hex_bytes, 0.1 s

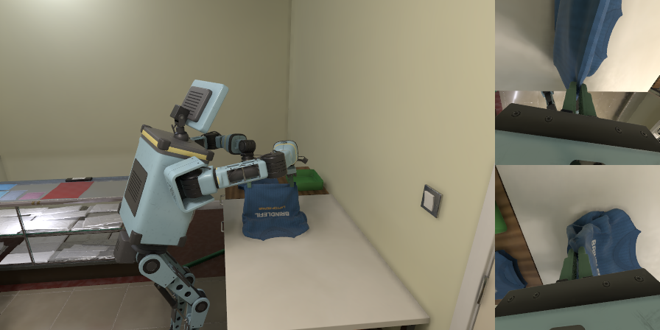R 224 671 1532, 16 98 12, 10 11 -99, 6. L -1 669 1515, 4 94 -34, 9 -34 -94, 7. Base. Camera 875, 0 34 94, 100 1 0

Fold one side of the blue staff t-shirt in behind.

7E17868B783180E809F5980973C86B82E8097F4F4A800800800
